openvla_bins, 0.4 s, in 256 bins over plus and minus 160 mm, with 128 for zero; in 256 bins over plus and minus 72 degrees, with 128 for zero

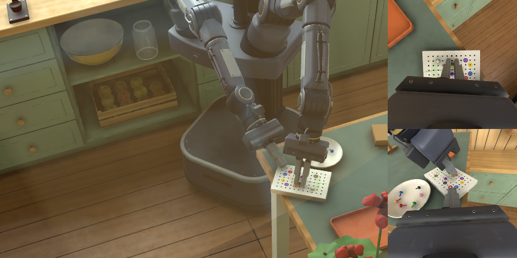R 249 96 1651, 50 81 -31, -86 41 -31, 0. L 291 141 1594, -10 94 32, -91 -22 36, 8. Camera 2032, -10 -72 -68

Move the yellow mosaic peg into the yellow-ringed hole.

128 129 128 128 128 128 0 128 126 125 128 128 128 0
